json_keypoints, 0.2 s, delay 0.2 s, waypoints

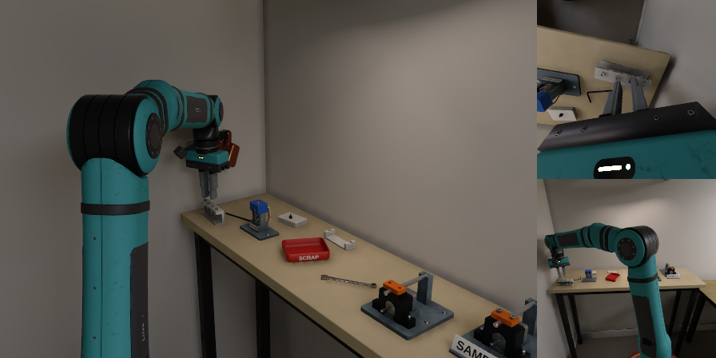R 748 10 70, 0 -1 -100, 41 91 0, 16. Camera -504 -324 526, 94 13 -31, 13 -99 -1
{"arm": {"points": [747.9, 10.4, 190.1, 740.7, -6.8, 70.1, 755.7, 26.2, 70.0]}}

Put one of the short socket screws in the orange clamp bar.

{"arm": {"points": [753.8, 14.0, 173.0, 747.3, -2.8, 53.0, 762.4, 30.3, 53.1]}}
